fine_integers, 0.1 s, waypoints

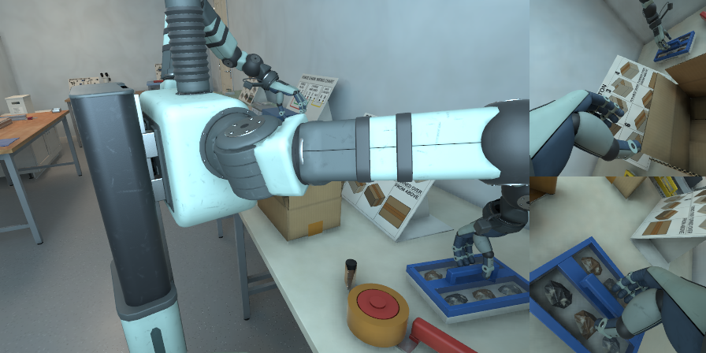R 489 -337 849, -8 -24 -97, 30 92 -25, 44, tips 12 11 104, 18 68 105, 3 68 105, -10 68 103. L 428 235 1082, 13 -17 -98, -65 73 -22, 40, tips 13 -13 105, 18 -65 105, 3 -65 105, -10 -66 102. Base. Camera -118 -605 1282, 43 82 -38, 88 -48 -5
48936,-33745,84929,-4896,-30370,3882,4434,1245,1099,10448,1796,6797,10540,346,6789,10502,-1021,6850,10252,42800,23539,108153,-10944,28603,-3207,3992,1299,-1277,10489,1775,-6519,10521,340,-6540,10473,-1042,-6625,10190,0,0,0

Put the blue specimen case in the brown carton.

48958,-33769,84981,-4899,-30373,3874,3450,1245,1549,10448,1796,6347,10540,346,6289,10502,-1021,6400,10252,42862,23618,108107,-10947,28608,-3211,3999,1309,-1259,10489,1772,-6589,10588,337,-6562,10444,-1032,-6600,10193,-22,22,2
